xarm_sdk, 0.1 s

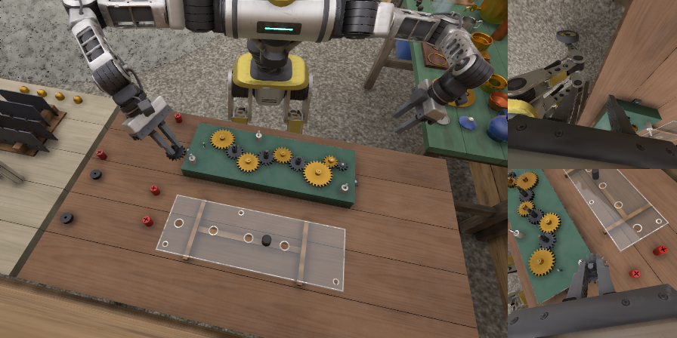R 402 -264 972, 29 51 -81, 88 -48 1, 15. L 259 373 950, -4 -37 -93, 100 -9 0, 48. Base. Camera 809 -50 1559, -51 0 -86, -4 100 2
right.set_servo_cartesian([402.1, -263.8, 972.0, 179.4, -35.8, 61.8])
right.set_gripper_position(119)
left.set_servo_cartesian([259.1, 373.2, 949.8, -179.7, 22.0, 84.9])
left.set_gripper_position(374)
base.move(0.0, 0.0, 0.0)

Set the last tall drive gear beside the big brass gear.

right.set_servo_cartesian([355.7, -224.4, 960.0, 180.0, -35.8, 75.4])
right.set_gripper_position(0)
left.set_servo_cartesian([259.0, 373.2, 949.8, -179.7, 22.0, 84.9])
base.move(-0.2, 0.0, 0.0)
